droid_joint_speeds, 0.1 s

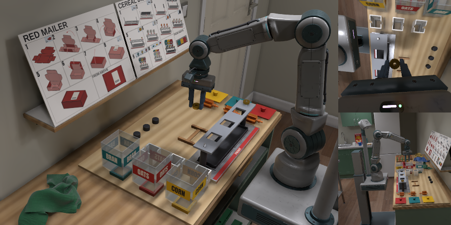R joints 21 4 34 113 -1 65 -88, 438 83 268, -1 2 -100, 98 20 -1, 29. Torso joints 481. Base. Camera -115 1111 967, 46 -71 -54, -82 -57 4

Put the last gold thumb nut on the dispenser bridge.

[-0.15, -0.26, 0.12, 0.28, 0.41, 0.12, -0.76, 0.83, 0.000, 0.000, 0.000, 0.00]
